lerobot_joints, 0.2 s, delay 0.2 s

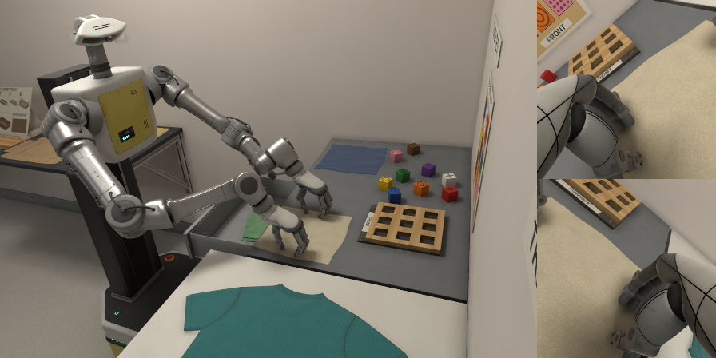R joints 48 29 -44 80 28 -70 46, 784 -170 798, -1 0 -100, 100 4 -1, 35, tips 14 25 134, 25 76 135, 7 76 135, -12 77 132. L joints 54 12 -45 67 19 -72 50, 790 24 797, -1 0 -100, -100 4 1, 35, tips 14 -25 134, 24 -76 135, 6 -76 135, -12 -77 131. Torso joints 677. Base. Camera 1180 -1021 1528, -41 78 -47, 91 41 -11
{"right_j1.pos": 47.8, "right_j2.pos": 28.7, "right_j3.pos": -44.1, "right_j4.pos": 79.7, "right_j5.pos": 27.6, "right_j6.pos": -69.8, "right_j7.pos": 45.8, "right_grip.pos": 34, "right_thumb_x.pos": 14.4, "right_thumb_y.pos": 25.2, "right_thumb_z.pos": 134.4, "right_index_x.pos": 24.8, "right_index_y.pos": 76.2, "right_index_z.pos": 135.4, "right_middle_x.pos": 6.7, "right_middle_y.pos": 76.4, "right_middle_z.pos": 135.5, "right_ring_x.pos": -11.7, "right_ring_y.pos": 77.0, "right_ring_z.pos": 131.5, "left_j1.pos": 53.7, "left_j2.pos": 11.8, "left_j3.pos": -45.2, "left_j4.pos": 67.3, "left_j5.pos": 18.8, "left_j6.pos": -71.8, "left_j7.pos": 50.3, "left_grip.pos": 34, "left_thumb_x.pos": 14.4, "left_thumb_y.pos": -25.2, "left_thumb_z.pos": 134.2, "left_index_x.pos": 24.4, "left_index_y.pos": -76.3, "left_index_z.pos": 135.5, "left_middle_x.pos": 6.3, "left_middle_y.pos": -76.2, "left_middle_z.pos": 135.4, "left_ring_x.pos": -11.7, "left_ring_y.pos": -77.0, "left_ring_z.pos": 131.1, "t1.pos": 677.5, "forward.pos": 0.0, "left.pos": 0.0, "turn_left.pos": 0.0}

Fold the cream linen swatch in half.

{"right_j1.pos": 47.6, "right_j2.pos": 28.3, "right_j3.pos": -44.3, "right_j4.pos": 78.7, "right_j5.pos": 27.3, "right_j6.pos": -69.0, "right_j7.pos": 45.7, "right_grip.pos": 33, "right_thumb_x.pos": 14.2, "right_thumb_y.pos": 25.2, "right_thumb_z.pos": 134.3, "right_index_x.pos": 24.8, "right_index_y.pos": 76.2, "right_index_z.pos": 135.5, "right_middle_x.pos": 6.8, "right_middle_y.pos": 77.0, "right_middle_z.pos": 135.5, "right_ring_x.pos": -11.8, "right_ring_y.pos": 76.9, "right_ring_z.pos": 131.6, "left_j1.pos": 53.6, "left_j2.pos": 11.5, "left_j3.pos": -45.4, "left_j4.pos": 66.3, "left_j5.pos": 18.7, "left_j6.pos": -71.0, "left_j7.pos": 50.3, "left_grip.pos": 34, "left_thumb_x.pos": 14.8, "left_thumb_y.pos": -25.3, "left_thumb_z.pos": 134.0, "left_index_x.pos": 24.5, "left_index_y.pos": -76.3, "left_index_z.pos": 135.5, "left_middle_x.pos": 6.3, "left_middle_y.pos": -76.3, "left_middle_z.pos": 135.5, "left_ring_x.pos": -11.7, "left_ring_y.pos": -76.2, "left_ring_z.pos": 131.5, "t1.pos": 677.4, "forward.pos": 0.0, "left.pos": -0.1, "turn_left.pos": 0.0}
